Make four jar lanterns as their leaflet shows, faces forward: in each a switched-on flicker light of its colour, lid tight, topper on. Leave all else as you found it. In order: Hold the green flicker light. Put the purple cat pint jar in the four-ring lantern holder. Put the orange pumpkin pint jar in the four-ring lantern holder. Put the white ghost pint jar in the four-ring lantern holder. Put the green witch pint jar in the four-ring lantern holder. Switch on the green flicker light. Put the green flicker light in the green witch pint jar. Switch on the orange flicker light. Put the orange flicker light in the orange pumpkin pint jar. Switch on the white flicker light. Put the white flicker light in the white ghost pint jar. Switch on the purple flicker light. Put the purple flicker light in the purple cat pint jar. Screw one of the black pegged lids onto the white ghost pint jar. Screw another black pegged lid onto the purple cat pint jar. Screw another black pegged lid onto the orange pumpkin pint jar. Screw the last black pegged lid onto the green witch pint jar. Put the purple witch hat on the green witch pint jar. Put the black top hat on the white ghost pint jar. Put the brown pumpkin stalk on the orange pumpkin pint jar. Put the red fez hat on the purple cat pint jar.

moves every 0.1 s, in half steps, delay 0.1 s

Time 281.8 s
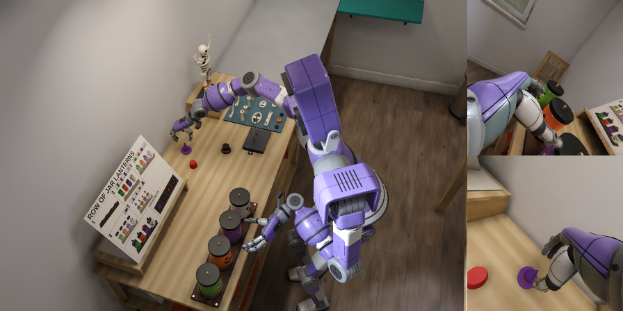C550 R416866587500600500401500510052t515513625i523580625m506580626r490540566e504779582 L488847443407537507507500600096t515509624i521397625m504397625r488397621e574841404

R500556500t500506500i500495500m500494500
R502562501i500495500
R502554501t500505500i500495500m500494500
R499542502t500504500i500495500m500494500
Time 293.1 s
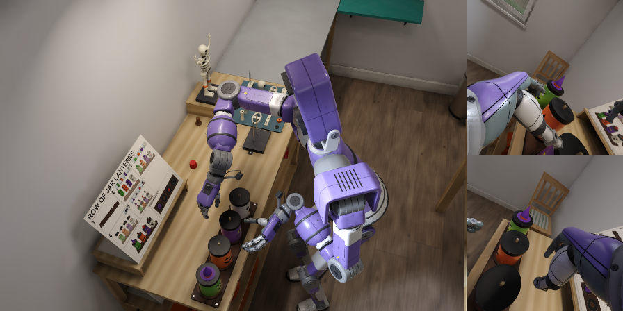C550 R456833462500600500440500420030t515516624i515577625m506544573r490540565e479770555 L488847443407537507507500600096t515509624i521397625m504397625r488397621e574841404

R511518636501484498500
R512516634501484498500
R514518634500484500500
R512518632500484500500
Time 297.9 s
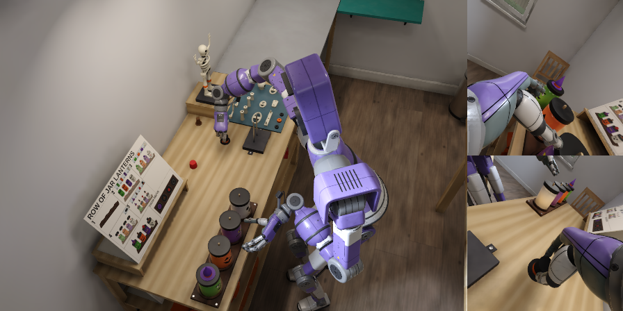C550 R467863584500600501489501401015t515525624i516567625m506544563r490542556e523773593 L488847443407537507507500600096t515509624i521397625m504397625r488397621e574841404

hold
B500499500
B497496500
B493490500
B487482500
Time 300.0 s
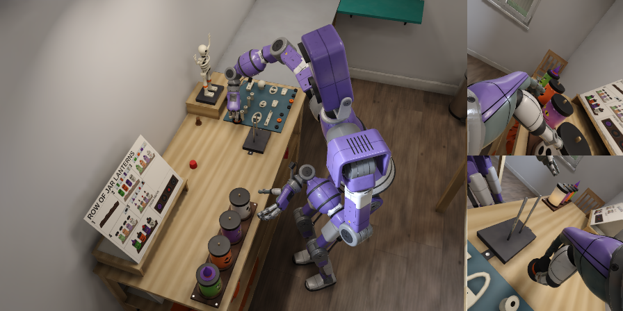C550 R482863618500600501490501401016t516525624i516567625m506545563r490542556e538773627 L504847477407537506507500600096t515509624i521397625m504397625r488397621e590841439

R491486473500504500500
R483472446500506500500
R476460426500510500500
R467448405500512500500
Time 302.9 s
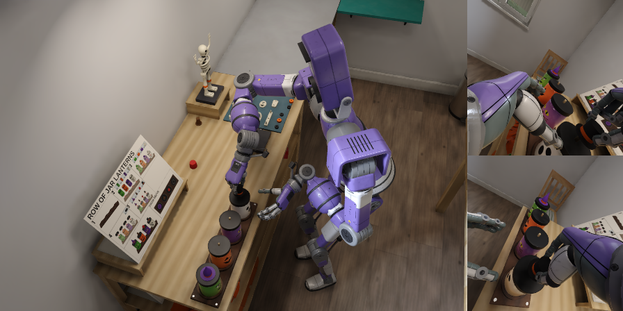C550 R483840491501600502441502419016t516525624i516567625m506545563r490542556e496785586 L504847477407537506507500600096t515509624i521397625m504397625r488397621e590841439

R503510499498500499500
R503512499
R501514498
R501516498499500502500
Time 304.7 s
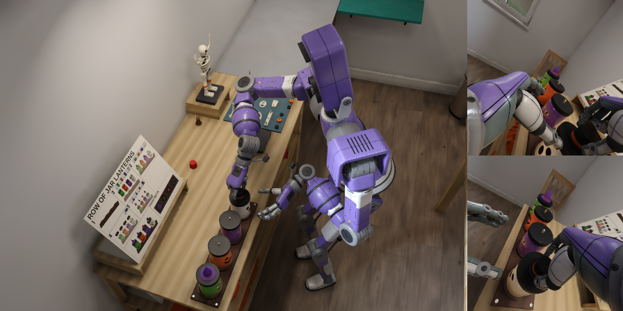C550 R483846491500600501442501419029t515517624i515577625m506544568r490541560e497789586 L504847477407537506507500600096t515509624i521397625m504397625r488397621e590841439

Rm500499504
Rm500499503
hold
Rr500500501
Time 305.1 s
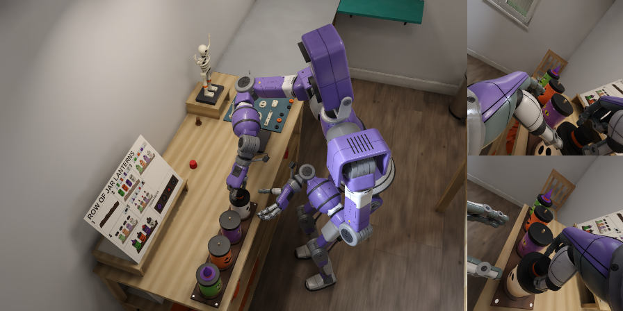C550 R483846491500600501442501419030t515516624i515578625m506543573r490540565e497789586 L504847477407537506507500600096t515509624i521397625m504397625r488397621e590841439

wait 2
R500494500 L494494489500502500500
R500486500 L487486473500504500500
R500470500 L476474447500508500500
R500458504 L467464425500514500500
R505452519500506500500 L461454403500518500500
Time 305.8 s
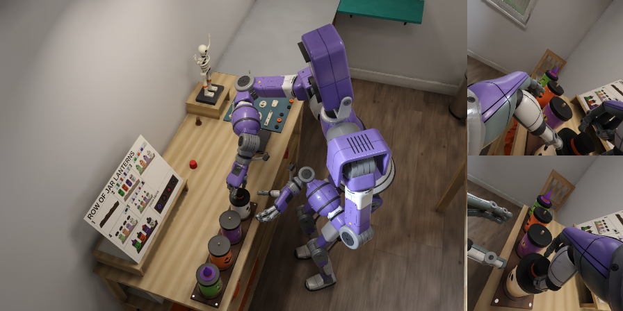C550 R483844491500600501442501419030t515515624i515578625m506543574r490540566e497788586 L502844472408537509510500600096t515509624i521397625m504397625r488397621e590839433

R508460540500512500500t500503500i500498500e510472534 L461452388500518500500e493424366
R507480569500520500500t500504500i500496500 L472462379500518500500
R501502595501528498500t500502500i500499500 L485474374500520500500
R488518611501534498500t500504500i500496500 L501486371500520500500
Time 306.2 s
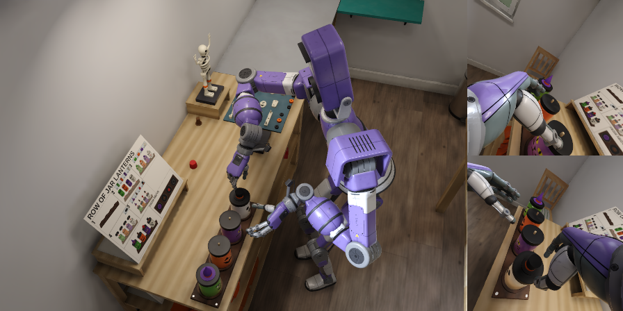C550 R484836497500600501437500422028t516517624i515577625m506543574r490540566e499783593 L495836453409537520521500598096t515509624i521397625m504397625r488397621e589824407

R475526623500538500500t499500500i499500500 L512494365500520500500
R464530623500538500500e572482578 L530500370498518499500
R456530627500538500500 L544500373498518499500
R453528624502536501500i500501500 L554500390500516500500
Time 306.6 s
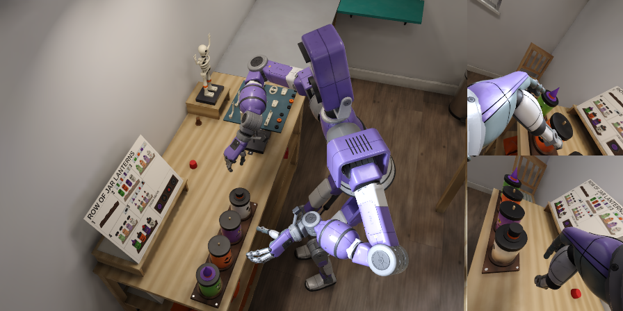C550 R480840523501600500418501443025t515519624i515575625m506543574r490540566e513781611 L497834424414537534537500593096t515509624i521397625m504397625r488397621e596787385

R453530624502538501500 L557500404500516500500e472362493
R454530622500538500500 L547498430500512500500e480414503
R456530622500538500500 L534498453500506500500e494454504
R456530627500538500500 L518500475500502500500e497482503
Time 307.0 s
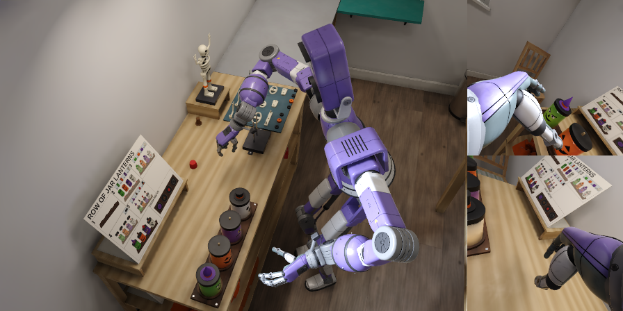C550 R470846548501600500406501467026t515518624i515575625m506543574r490540566e526777621 L508833405418537544548500588096t515509624i521397625m504397625r488397621e591757382

R455528624502538501500
R453530624502538501500
R453528624502536501500
R455530626499538502500
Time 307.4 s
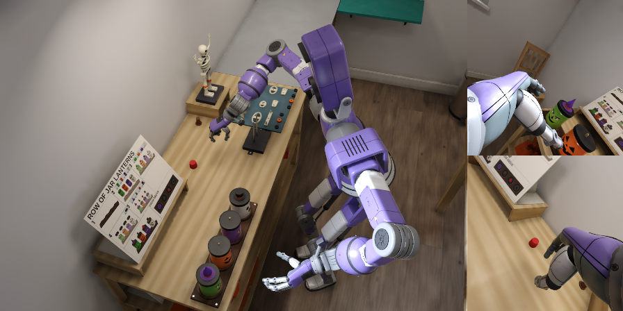C550 R460853574501600500400501493026t515518624i515575625m506543574r490540566e534775625 L511833401419537545548500587096t515509624i521397625m504397625r488397621e591754382

R455528624499538502500
R456528622502538501500
R454528622502538501500
R451532618502538501500e470514484
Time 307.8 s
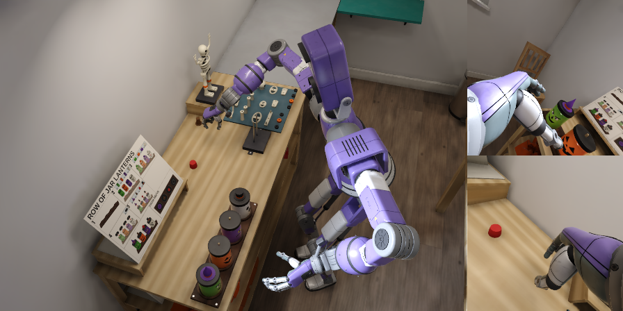C550 R451859600501600500402501520026t515518624i515575625m506543574r490540566e534775625 L511833401419537545548500588096t515509624i521397625m504397625r488397621e591755382

R446534614501538503500
R435532604501536503500
R436536586502532501500 L500502500
R441530563502526501500
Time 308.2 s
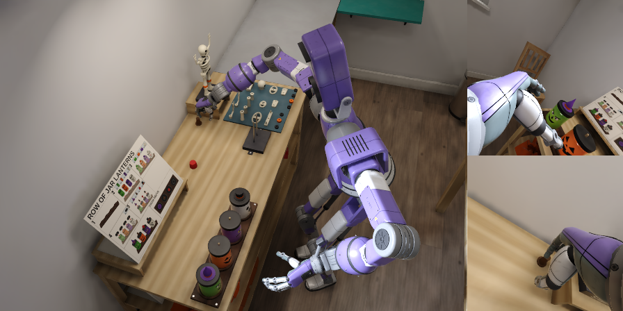C550 R440865624500600499411501546026t515518624i515576625m506543574r490540566e527780621 L510833401419537545548500588096t515509624i521397625m504397625r488397621e591755382

R453522542502520501500
R470512521502510501500
R487506506502504501500
R496502499
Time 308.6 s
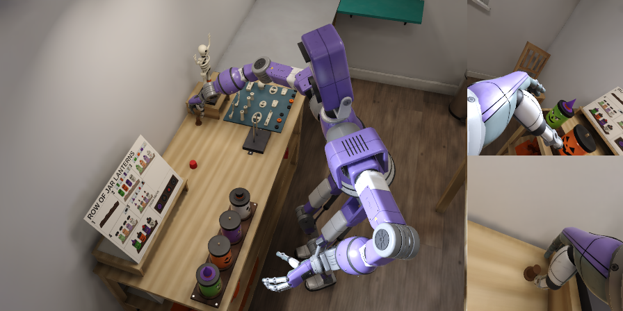C550 R430870634500600499418501558026t515518624i515576625m506543574r490540566e516787612 L510834401419538545548500588096t515509624i521397625m504397625r488397621e591755382

hold
hold
hold
hold
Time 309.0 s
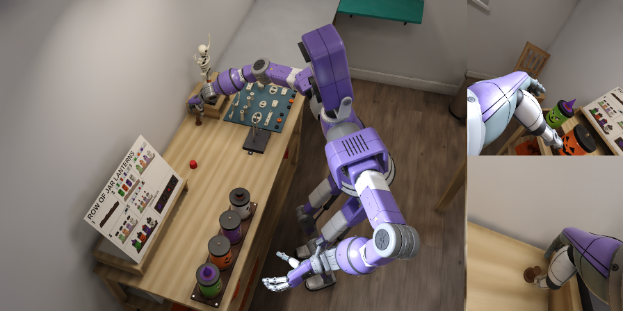C550 R430870634500600500419500558026t515518624i515576625m506543574r490540566e516787611 L510834401419537545548500588096t515509624i521397625m504397625r488397621e591755382

R498500499
hold
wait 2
R501506498t500504500i500495500
R503512499
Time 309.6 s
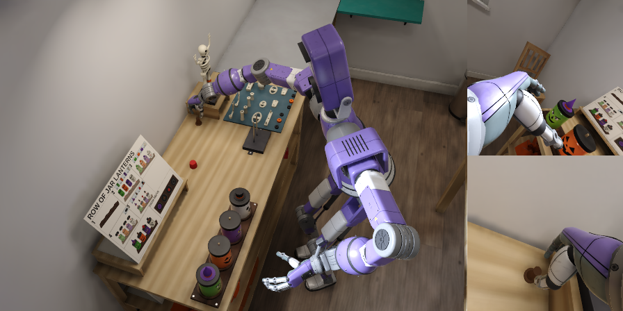C550 R429870634500600500419500558026t515519624i515575625m506543574r490540566e516787611 L510834401419537545548500588096t515509624i521397625m504397625r488397621e591755382

R503524499t500504500i500495500
R503536499t500504500i500495500
R501544498i500495500
R502542501t500503500i500495500
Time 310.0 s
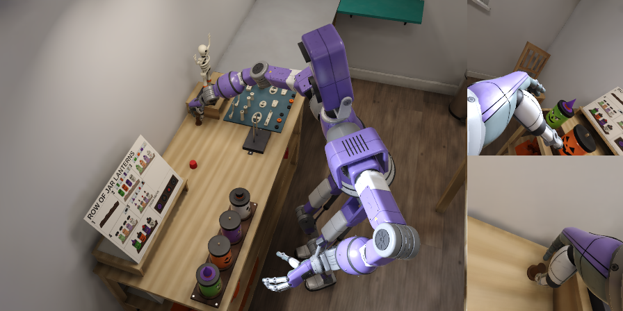C550 R430876634500600500419500558017t515524624i515569625m507543574r490540566e515790609 L510834401419537545548500588096t515509624i521397625m504397625r488397621e591755382

R500530500t500504500i500495500
R500518500i500495500
Rt500504500i500495500
Rt500504500i501495500
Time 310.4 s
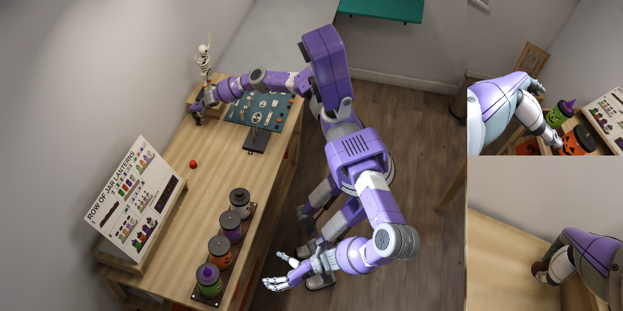C550 R430881634500600500419500558011t515527624i515563626m507543574r490540566e513795605 L510834401419537545548500588096t515509624i521397625m504397625r488397621e591755382

Rt500502500i500497499
Rt501507498i502492497m500500498r500501498
Rt501513496i502487495m500500497r500500497
Rt501514496i502487496m500500497r500500497
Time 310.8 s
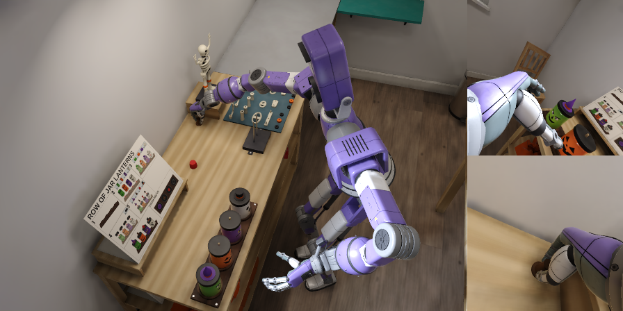C550 R430881634500600500419500558009t515528624i516561625m507543573r490540565e513795604 L510834401419537545548500588096t515509624i521397625m504397625r488397621e591755382

Rt502515496i502487496m500500497r500500497
R500494500m500500497r500500497
R500486496m500500497r500500497
R502472479500496500500m500500497r500500497
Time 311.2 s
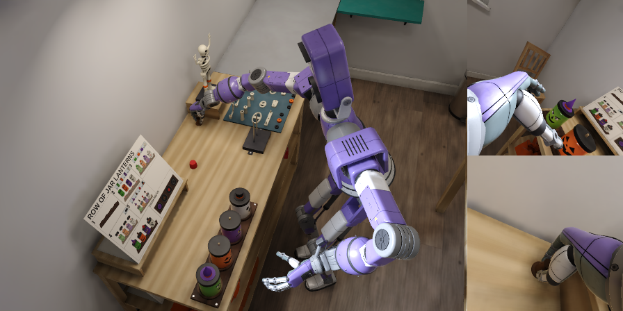C550 R430881634500600500419500558008t515529624i516560625m507544569r490540561e513795605 L510834401419537545548500588096t515509624i521397625m504397625r488397621e591755382

R507462455498490499500e521456540
R512452427498486499500m500500497r500501497
R517450403498482499500
R517448386500478500500t502514496m500500497
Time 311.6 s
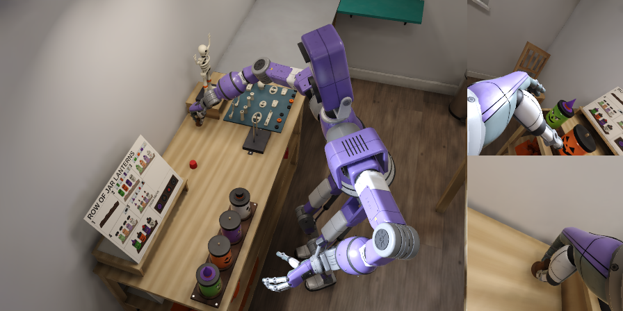C550 R431874625500600500416500554008t515529624i516561625m507544566r490541558e517787612 L510834401419537545548500588096t515509624i521397625m504397625r488397621e591755382

R519446376500474500500m500501498r500501499
R518446372498474499500
R519448376499474497500e500480504
R519450376499474497500e490482498
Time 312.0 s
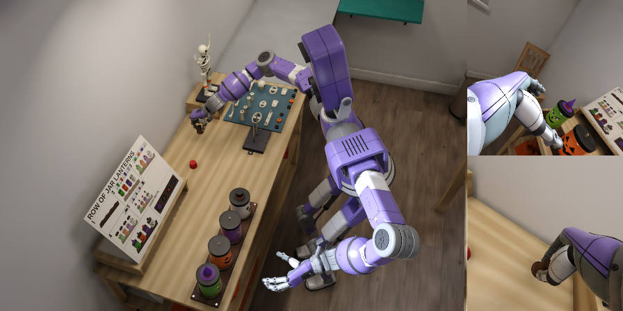C550 R436862598499600500407499537008t515529624i516561625m507545563r490542556e521782617 L510834401419537545548500588096t515509624i521397625m504397625r488397621e591755382

R518450372498474499500
R519460370499474497500
R517466369500476500500
R519478364501474498500
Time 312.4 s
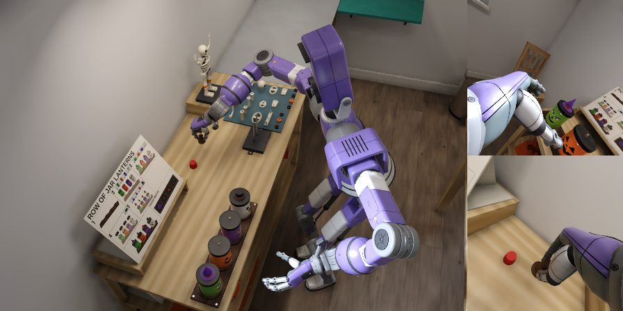C550 R439853576500600500402500522008t515529624i516561625m507545563r490542556e519779616 L510834401419537545548500588096t515509624i521397625m504397625r488397621e590755382

R521484366500476500500e456508459
R521488364498474499500
R521490366498474499500
R521490366499474497500
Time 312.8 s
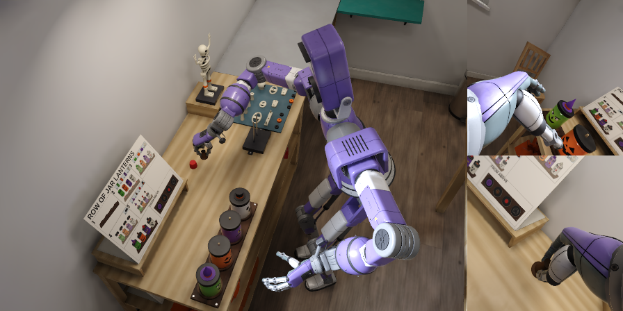C550 R444849544500600500400500502008t515529624i516561625m507545563r490542556e510782608 L510834401419537545548500588096t515509624i521397625m504397625r488397621e591755382

R520488368500476500500e448510430
R520488368500476500500e448508424
R520488368500476500500e453508417
R519488365500474500500e456510410
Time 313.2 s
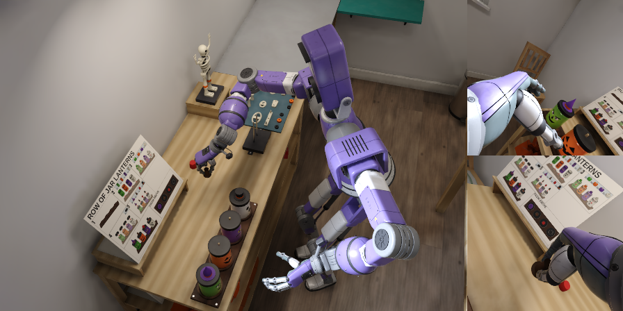C550 R448847517500600500401500484008t515529624i516561625m507545563r490542556e500784594 L510834401419538545548500588096t515509624i521397625m504397625r488397621e591755382

R518488367500476500500e461506407
R522492369500476500500e467506403
R520486368499476502500e475502400
R521486366497474501500e481500396
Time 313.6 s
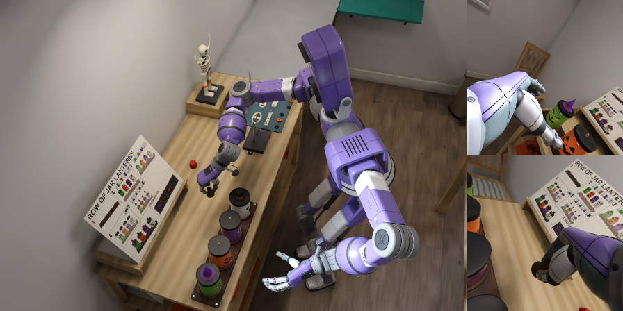C550 R453844489500600501406500467008t515529624i516561625m507545563r490542556e492786574 L510834401419537545548500588096t515509624i521397625m504397625r488397621e591755382

R520490368498476499500e488500394
R522490369500476500500t503514496r499501500e494498390
R521488366499476502500e502496387
R520488373499476502500e511494390
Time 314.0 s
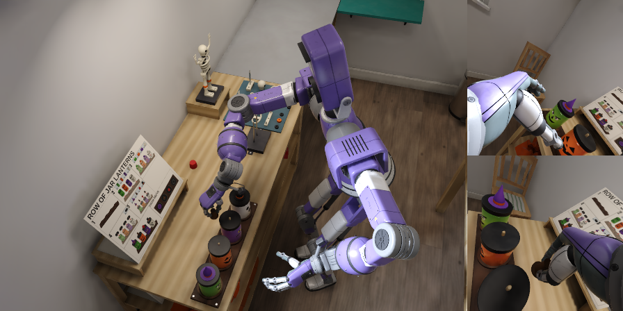C550 R457842462500600501413501451008t516529624i516561625m507545563r490543556e489786551 L510834401419538545548500588096t515509624i521397625m504397625r488397621e591755382

R519488381500478500500e518492395
R514490404497482501500e519494413
R509494428497486501500
R504496458497492501500
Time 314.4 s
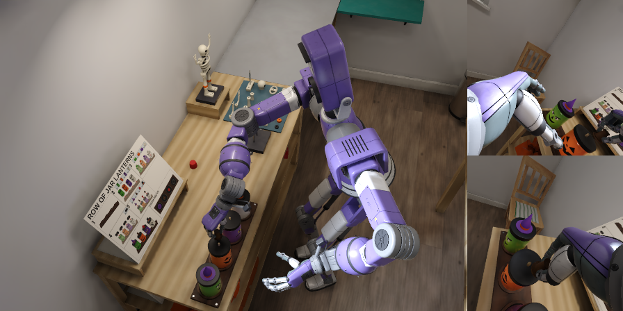C550 R461840439500600501421501439008t516529624i516561625m507545563r489543556e492784530 L510834401419537545548500588096t515509624i521397625m504397625r488397621e591755382

R503500482
hold
hold
hold
hold
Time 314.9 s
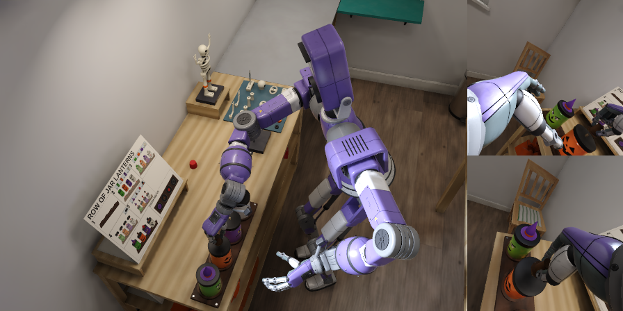C550 R461840435500600500422500437008t516529624i516561625m507545563r489543556e494784525 L510834401419537545548500588096t515509624i521397625m504397625r488397621e591755382

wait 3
R501504503502500501500
R502508501
R502514501501498503500
R500520500
R500524500502500501500
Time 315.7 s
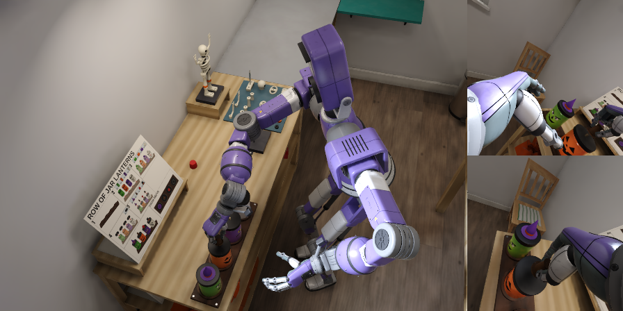C550 R462841435499600501423500437008t516529624i516561625m507545563r489543556e494785525 L510834401419537545548500588096t515509624i521397625m504397625r488397621e591755382

R500524500
R500520500
R500516500t501510497i501490497
R500510500t500504499i500497499
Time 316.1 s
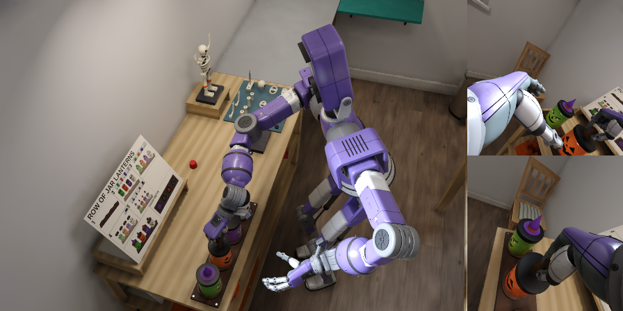C550 R462846435499600502423500437008t516529624i516561625m507545563r489543556e495787524 L510834401419537545548500588096t515509624i521397625m504397625r488397621e591755382

R500506500t500499500i500501500
Rt500499500i500501500
Rt500498500i500501500
Rt500498500i500502500
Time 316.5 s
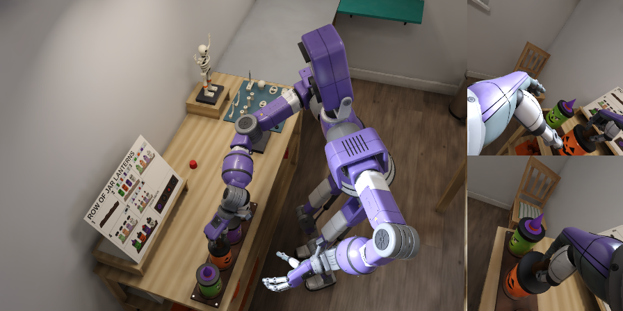C550 R462847435499600502423500437011t516528624i516562626m507545563r489543556e496788524 L510834401419537545548500588096t515509624i521397625m504397625r488397621e591755382

Rt500495500i500507500m500500502r500499501
Rt500493500i500510500m500499505r500499505
Rt499495500i499507500m500500506r501497506
Rt499498500m499500506r501498506
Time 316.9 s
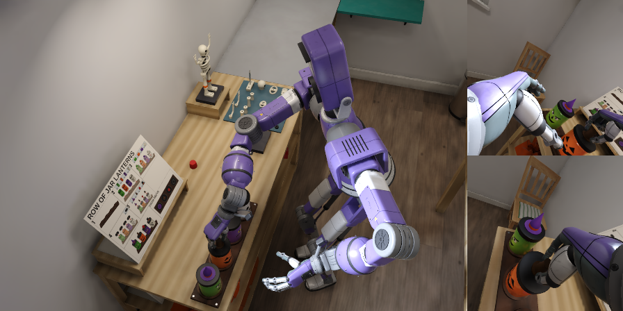C550 R462847435499600502423500437019t516523624i516569626m507544566r489542558e496788524 L510834401419537545548500588096t515509624i521397625m504397625r488397621e591755382

R500498500t499498500i499503500m499500506r500499505
R500492500t500493500i500508500m500499504
R500482500t500493500m500500502r500500502
R500466500m500500501
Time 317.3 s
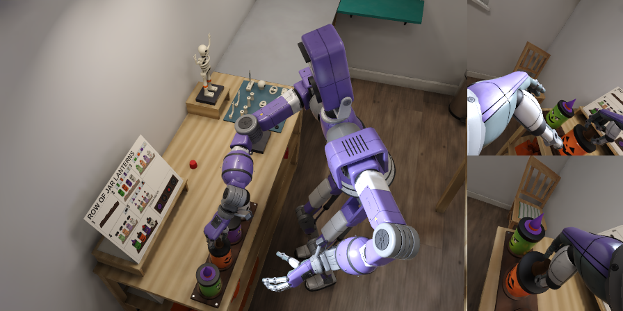C550 R462847435499600502423500437026t515518624i515576626m506544573r490540565e496788524 L510834401419537545548500588096t515509624i521397625m504397625r488397621e591755382

R500454504
R499450513e484470518
R497454529e480470533
R493474555
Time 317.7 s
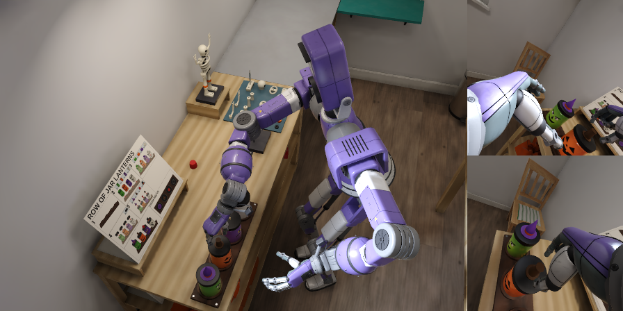C550 R462840436499600502423500437033t515514624i515580626m506544574r490540566e493784526 L510834401419537545548500588096t515509624i521397625m504397625r488397621e591755382

R488498584
R486522606
R484534623e489514620
R485542630e498514626
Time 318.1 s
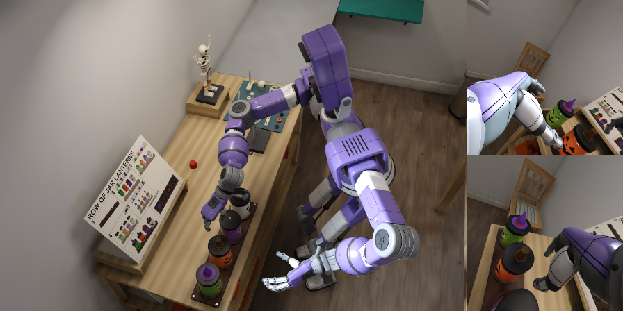C550 R459837452498600501423499437033t515514624i515580626m506544574r490540566e489783542 L510834401419537545548500588096t515509624i521397625m504397625r488397621e591755382

R485542630e507512623
R485544630499500497500e518512619
R485538625e525506611
R483542629e533504608
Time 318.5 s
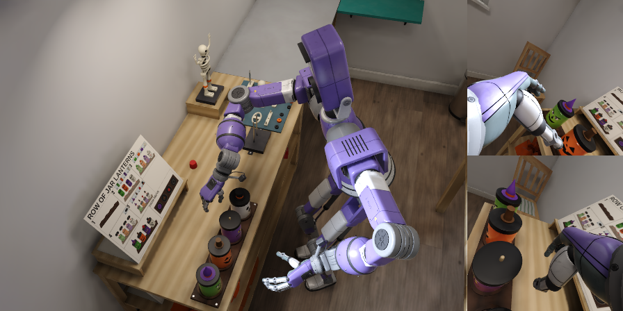C550 R456845478498600501423499437033t515514624i515580626m506544574r490540566e490786567 L510834401419537545548500588096t515509624i521397625m504397625r488397621e591755382

R484542627e538504601
R483540629e544498597
R483542629e545494587
R477540624e544490573
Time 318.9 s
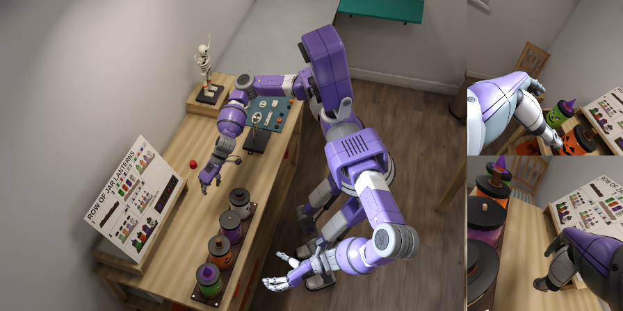C550 R453854505499600501423500437033t515514624i515580626m506544574r490540566e498786589 L510834401419537545548500588096t515509624i521397625m504397625r488397621e591755382

R469542623e539490559
R456538616e527488541
R443538613
R433538611498500499500
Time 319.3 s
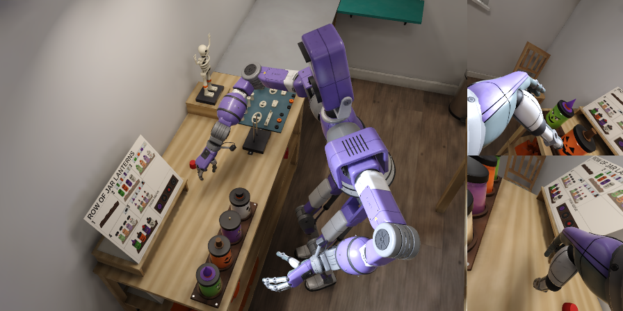C550 R446862530499600501423500437033t515514624i515580626m506544574r490540566e505784602 L510834401419537545548500588096t515509624i521397625m504397625r488397621e591755382

R431534604
R433532598500500500500
R444530583
R459522559
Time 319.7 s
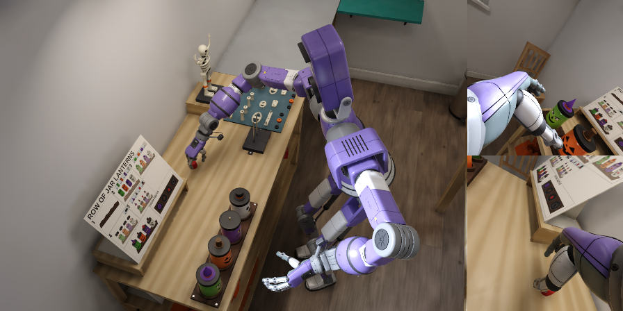C550 R432869552500600500422500437033t515514624i515580626m506544574r490540566e506785602 L510834401419537545548500588096t515509624i521397625m504397625r488397621e591755382

R474514539
R486506518
hold
hold
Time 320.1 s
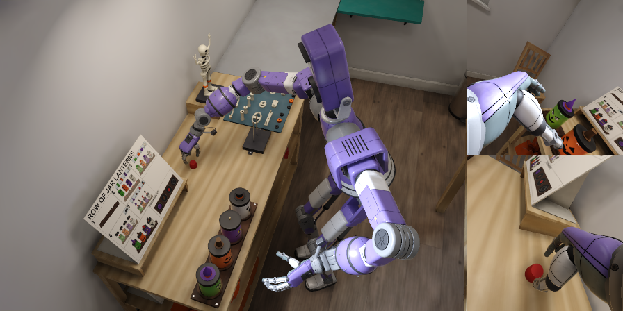C550 R426873561500600500423500437033t515514624i515580626m506544574r490540566e505790599 L510834401419537545548500588096t515509624i521397625m504397625r488397621e591755382

hold
hold
R500504500
R502510501t500504500i500497500
